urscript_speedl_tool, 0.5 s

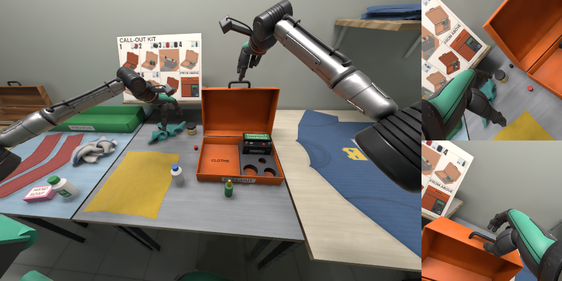R 108 170 566, -14 95 29, 14 -27 95, 32, tips 15 23 125, 23 70 126, 6 70 125, -10 40 66, -22 39 60. L -176 320 497, 0 100 0, -35 0 -94, 96, tips 15 12 123, 24 -105 124, 6 -106 125, -10 -40 66, -21 -39 60. Base. Head 16 33. Camera 1276, -3 66 75, 100 4 0

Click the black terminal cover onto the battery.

speedl(in_tool([-0.002, 0.002, 0.025, 0.00, 0.00, 0.00]), a=5) # right
rq_move(182) # right
set_thumb([0.001, 0.011, -0.002]) # right
set_index([0.000, -0.005, -0.001]) # right
set_middle([0.000, -0.004, -0.001]) # right
set_ring([0.000, 0.000, -0.002]) # right
set_little([0.000, 0.000, 0.000]) # right
speedl(in_tool([0.000, 0.000, 0.000, 0.00, 0.00, 0.00]), a=5) # left
rq_move(0) # left
set_thumb([0.000, 0.000, 0.000]) # left
set_index([0.000, 0.000, 0.000]) # left
set_middle([0.000, 0.000, 0.000]) # left
set_ring([0.000, 0.000, 0.000]) # left
set_little([0.000, 0.000, 0.000]) # left
set_base([0.000, 0.000, 0.000])
set_head([0.00, 0.00])
